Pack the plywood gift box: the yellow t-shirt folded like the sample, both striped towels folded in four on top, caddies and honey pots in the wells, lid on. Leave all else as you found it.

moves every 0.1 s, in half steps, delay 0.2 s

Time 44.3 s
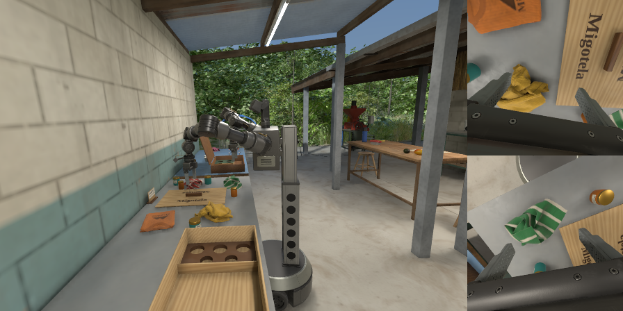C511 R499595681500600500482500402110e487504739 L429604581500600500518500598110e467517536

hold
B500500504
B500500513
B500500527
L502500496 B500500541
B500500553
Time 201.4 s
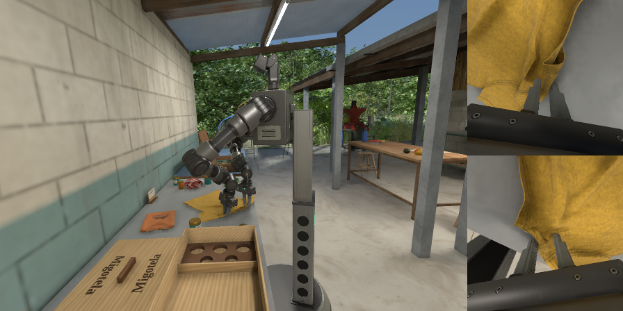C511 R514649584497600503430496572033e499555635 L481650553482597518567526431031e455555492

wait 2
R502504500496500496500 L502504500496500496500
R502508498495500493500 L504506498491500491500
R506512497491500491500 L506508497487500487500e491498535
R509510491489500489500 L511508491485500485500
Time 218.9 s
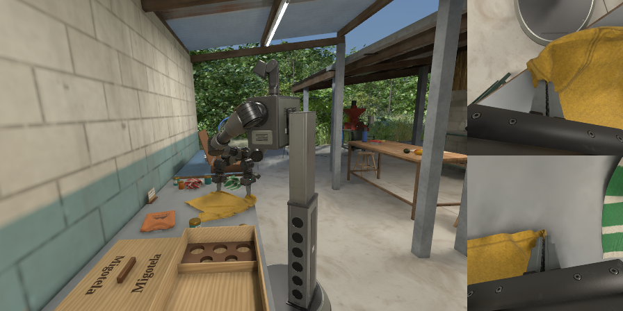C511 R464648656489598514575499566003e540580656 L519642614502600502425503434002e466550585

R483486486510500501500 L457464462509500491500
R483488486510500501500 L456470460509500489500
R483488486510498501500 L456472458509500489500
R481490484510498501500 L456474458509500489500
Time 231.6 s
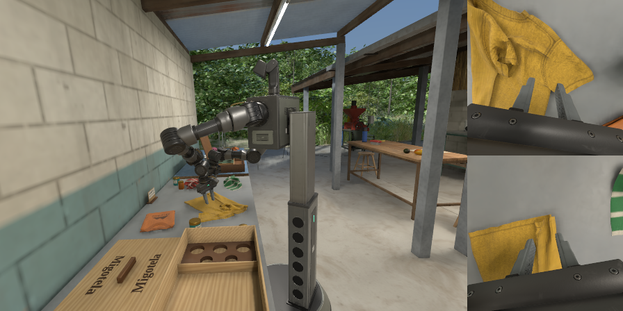C511 R454628641483597519574500567036e533580642 L459630558513598512427518434036e430530500

R512500521500506500500 L500500518500504500500 B500500515
R514500519500506500500 L500500520500506500500 B500500516
R516498524500506500500 L500500522500506500500 B500500517
R520500526500506500500 L498500526500508500500 B500500518
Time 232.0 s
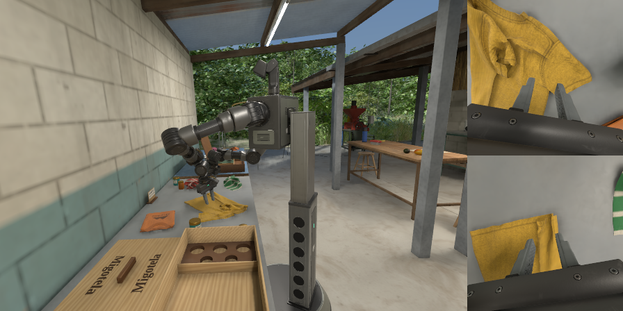C511 R453628640483597519574500567036e532582641 L459630557513598512428518433036e432531498

R521500530500508500500 L497498530500508500500 B500500520
R521500532500508500500 L499500532500508500500 B500500521
R523500534500508500500 L499500532500508500500 B500500522
R523500536502508500500 L499500534500508500500 B500500523
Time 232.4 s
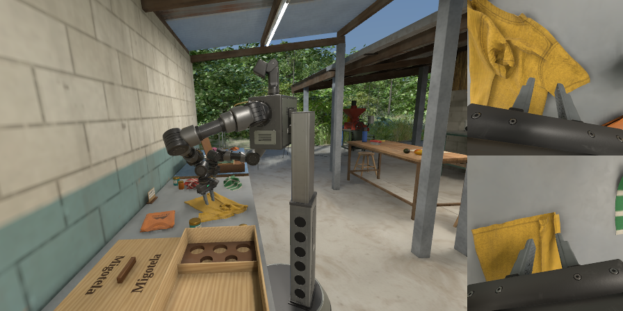C511 R453628639483597518573500568036e531584639 L459630556513598512428518433036e435531496

R527500537502510500500 L499498536500510500500 B500500523
R526500541500510500500 L498500538500510502500 B500500524
R526500541500510500500 L498500538500510502500 B500500524
R528500541500510500500 L498500540500510500500 B500500525
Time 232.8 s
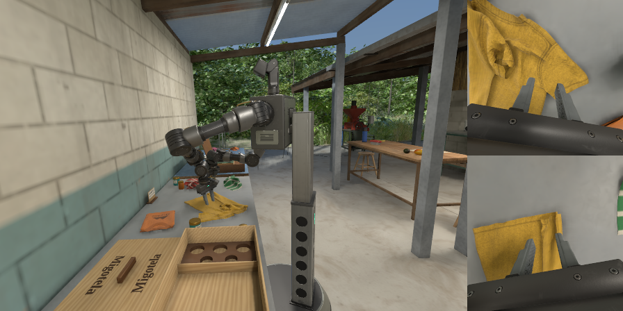C511 R452628638482597519573500569036e530587636 L459630555513598512428518432036e438532495

R528500543500510500500 L496498540500510500500 B500500525
R530500543500512500500 L498500542500510500500 B500500525
R528500545500512500500 L498500542500510500500 B500500525
R530500545502512500500 L498500542500512500500 B500500525
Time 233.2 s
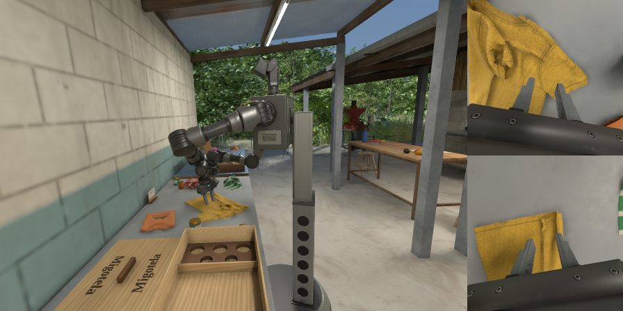C511 R452628638482597518572500569036e530589634 L459630555513598512429518432036e441532494

R530500545502510500500 L498498542500512500500 B500500525
R530500545500510500500 L498498544500512500500e493496548 B500500525
R530500543500510498500 L498500542500510500500e493496548 B500500525
R528500543500512498500 L496500540500510500500e494496546 B500500524
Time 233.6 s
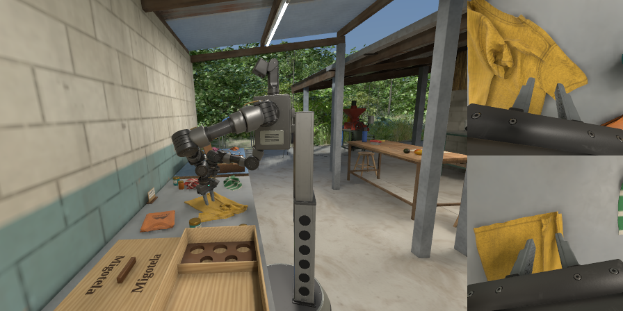C511 R452628638482597519572500569036e530592631 L459630555513598512429518432036e446532493

R528500543500512500500 L498500540500510500500 B500500523
R528500543500512500500 L498500540500510500500 B500500522
R528500543502510500500 L498500540500510500500 B500500521
R528500541502510500500 L498500538500510500500 B500500521
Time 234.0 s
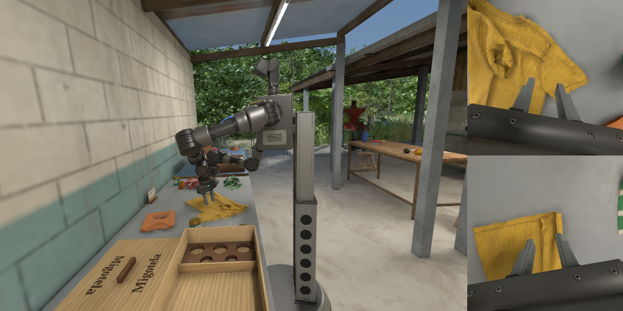C511 R452628638482597518573500568036e529594628 L459630555513598512429518432036e450532494

R524500538500508500500 L499498536500510500500 B500500520
R525500536500508500500 L499500534500510500500 B500500519
R523500534500508500500 L497500534500508502500 B500500517
R523498534500510500500 L499500534502508500500 B500500516
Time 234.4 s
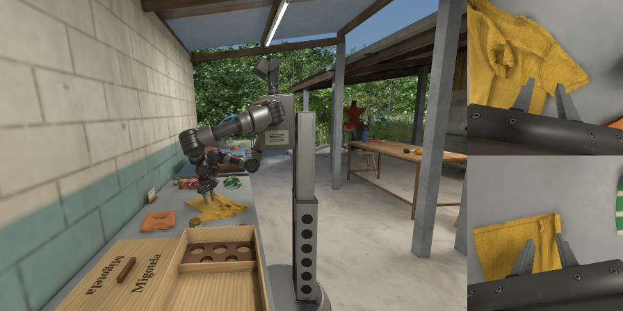C511 R453628639482597519573500568036e529595626 L460630556513598512428518433036e453532494

R521500530500508500500 L499498530502508500500 B500500514
R519500528500508500500 L499500528500508500500 B500500512
R518500526502506500500 L498500524500506502500 B500500511
R516500524500506500500 L498500522500506500500 B500500510
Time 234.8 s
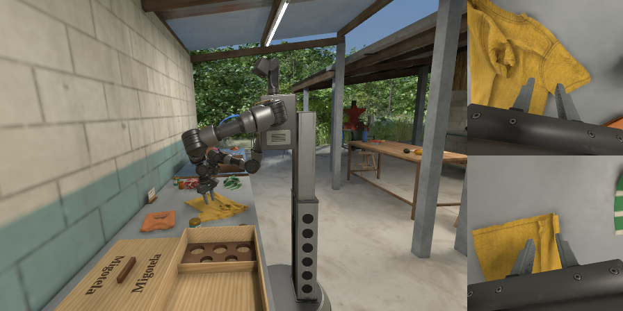C511 R453628640483597519574500568036e530596624 L459630557513598513427518434036e456532495

R514500521500504500500 L498500518500504500500 B500500508
R512500517500504500500 L500500518500504500500 B500500506
R511500515500504500500 L501500514500504500500 B500500505
R509500511500504500500 L501500512
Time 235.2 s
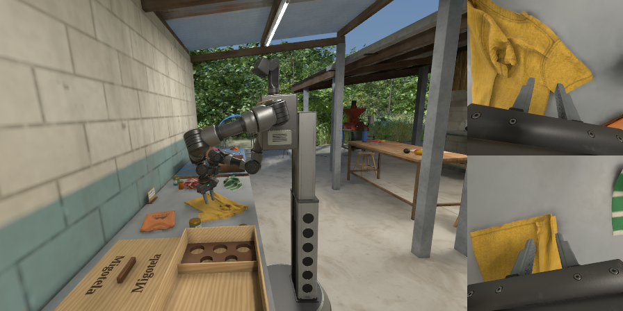C511 R454628641483597519574500567036e531597623 L459630558513598512427518434036e457532497

R505500509 L499500508500502500500 B500500501
R505500509 L499500506500502500500
R503500506500502500500 L499500506
R504500504
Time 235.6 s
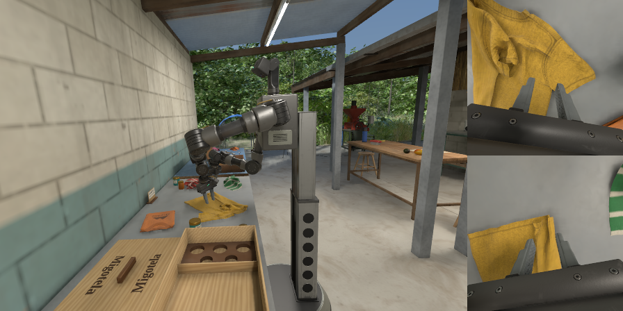C511 R455628643483597519575500566036e531597623 L459630560513598512426518435036e458532498

L500498502
hold
hold
hold
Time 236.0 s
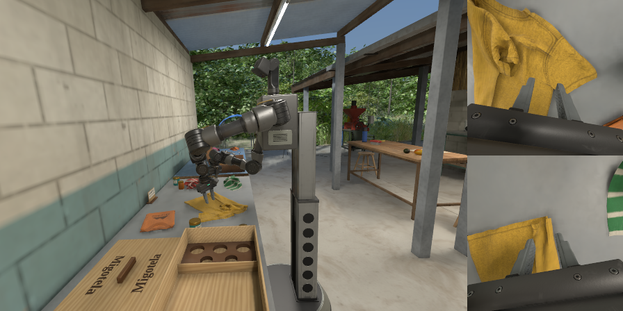C511 R456628644483597519576500565036e531597623 L459630560513598512426518435036e458532499

R500504500 L500504500
R500516500e500516500 L500516500e500516500
R500534500e500534500 L500534500e500534500
R500548500e500548500 L500548500e500548500
R500554500e502550504 L500554500e500552500
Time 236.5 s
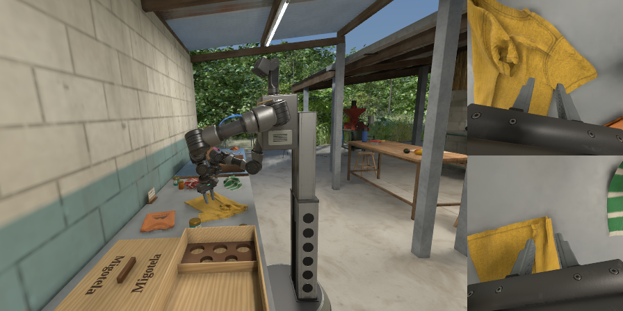C511 R456630644483597519576500565036e532600624 L459632560513598512426518436036e458535499

R500552500e502548502 L500552500e500550500
R502540500e499546494 L500540500e498544498
R500520500e497530492 L500520500
hold
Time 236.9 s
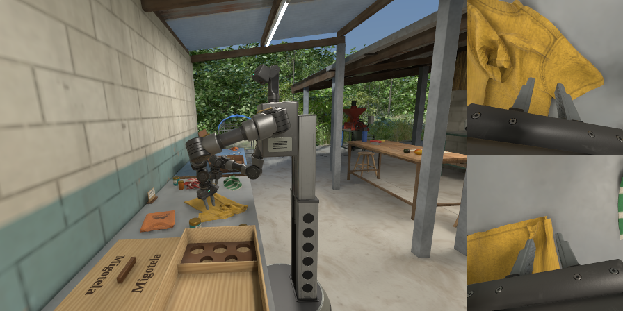C511 R456640644483597519576500565036e532609624 L459642560513598512426518436036e458545499

hold
hold
hold
hold
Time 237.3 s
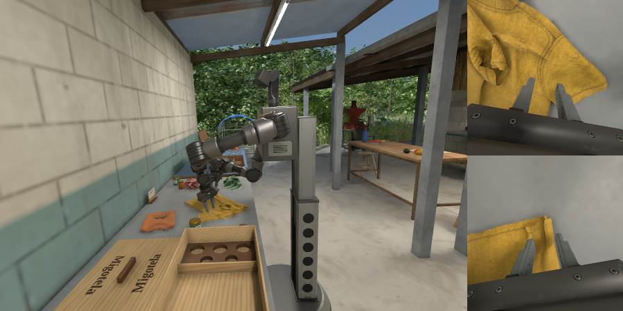C511 R456641644483597519576500565036e531611623 L459644560513598512426518436036e458546499

R487498489 L495498493
R470496477498500498500 L489496487498500502500
R449492463496500496500 L478492478495500506500
R436490454497500494500 L473492471493500507500
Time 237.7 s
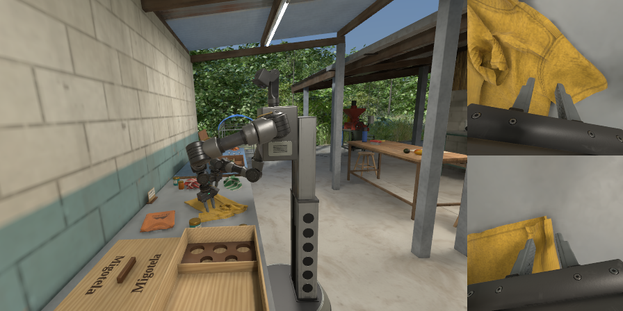C511 R454641642483597519576500565036e529610624 L459644560513598512426518435036e457546498

R428488449497498494500 L469490469493500507500
R427488447496498496500 L471490467493500505500
R427490447494500495500 L471490469493500505500
R427492445494500495500 L471492469493500505500
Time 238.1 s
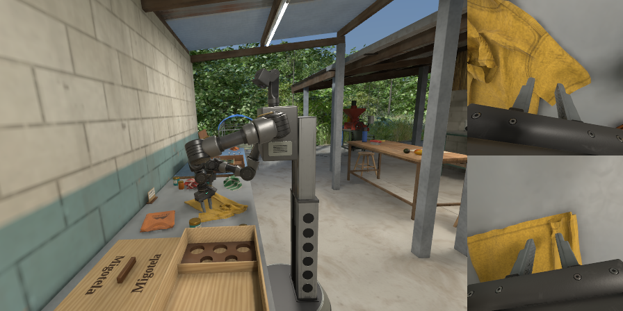C511 R442639634487598517575499566036e516605624 L453642554509599508425512435036e457543496

R427500445495500493500 L473498471495500506500
R427510445494498495500 L472504473495500506500
R429516445494500495500 L474510475
R433520447494500495500 L476512478496500504500
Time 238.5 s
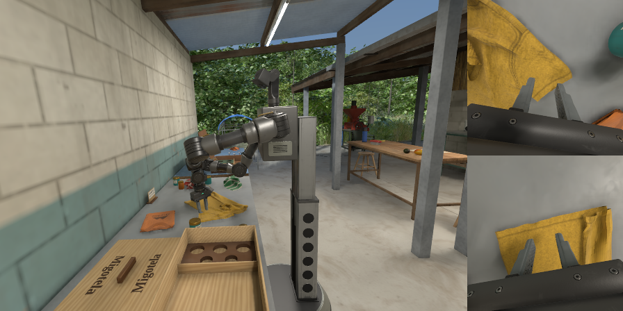C511 R428639623491599514575498566036e501597626 L448641548505600504425507435036e456541494

R440518454494500495500 L480512480
R449516463 L484510482498500504500
R463510470496500500500 L489506487
R474508479 L493504491
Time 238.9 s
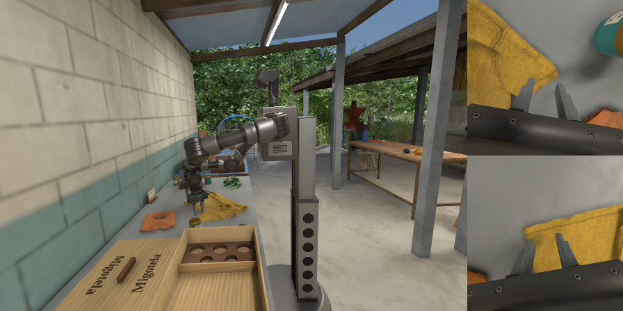C511 R415643614495599511575497566036e488586628 L443643544503600502425504434036e457541493

R487504489498500500500
hold
L500500500
hold
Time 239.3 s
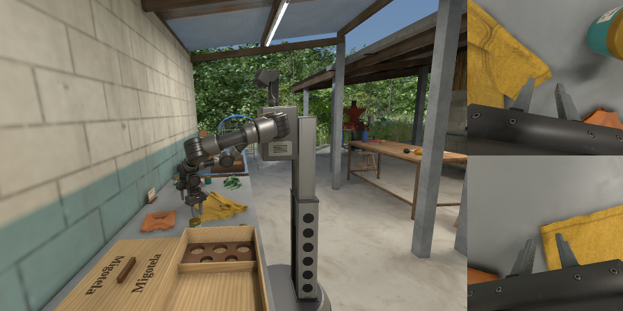C511 R411644610495599510575497566036e484581627 L442644543502600502425503434036e457541493

hold
R500506500 L502506500
R500512500 L502512500
R500520502 L504522500
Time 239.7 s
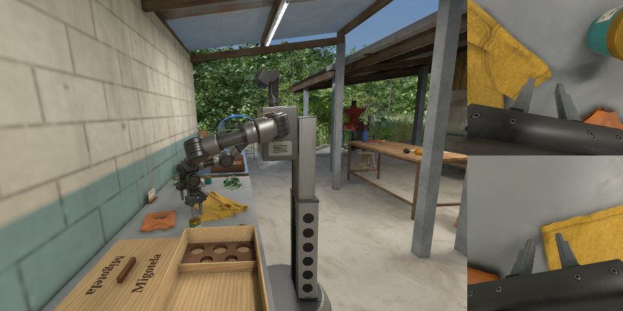C511 R411644610495599510575497566036e484581627 L442644543502600502425503434036e457542493

R500526502 L504528498
R500526502 L504528498
R500522500 L504522498
R500516500 L504516500
